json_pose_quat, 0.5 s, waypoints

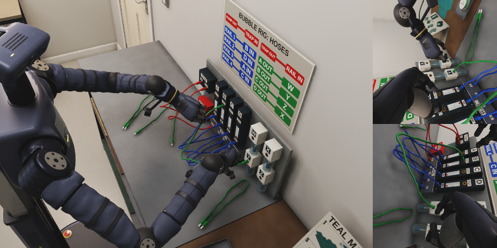R 663 -218 167, 52 -19 -83, 35 94 0, 10, tips 17 29 107, 18 64 107, 6 43 74, -10 40 67, -22 39 60. L 612 -22 286, 72 15 -68, -21 98 0, 11, tips 15 -28 124, 15 -66 125, 6 -43 74, -10 -40 66, -21 -39 59. Base. Camera 230 -844 1157, 26 66 -71, 93 -36 0
{"right": {"position": [0.663, -0.218, 0.167], "rotation": [0.286, 0.171, 0.942, -0.051], "gripper": 0.010, "thumb": [0.017, 0.029, 0.107], "index": [0.018, 0.064, 0.107], "middle": [0.006, 0.043, 0.074], "ring": [-0.010, 0.040, 0.067], "little": [-0.022, 0.039, 0.060]}, "left": {"position": [0.612, -0.022, 0.286], "rotation": [0.399, -0.095, 0.911, 0.042], "gripper": 0.011, "thumb": [0.015, -0.028, 0.124], "index": [0.015, -0.066, 0.125], "middle": [0.006, -0.043, 0.074], "ring": [-0.010, -0.040, 0.066], "little": [-0.021, -0.039, 0.059]}, "base": [0.000, 0.000, 0.000]}

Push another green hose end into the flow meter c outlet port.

{"right": {"position": [0.668, -0.223, 0.136], "rotation": [0.198, 0.435, 0.873, -0.098], "gripper": 0.009, "thumb": [0.018, 0.030, 0.107], "middle": [0.006, 0.044, 0.074], "little": [-0.021, 0.039, 0.060]}, "left": {"position": [0.611, -0.022, 0.286], "thumb": [0.015, -0.028, 0.125], "middle": [0.006, -0.044, 0.074], "little": [-0.022, -0.040, 0.058]}}
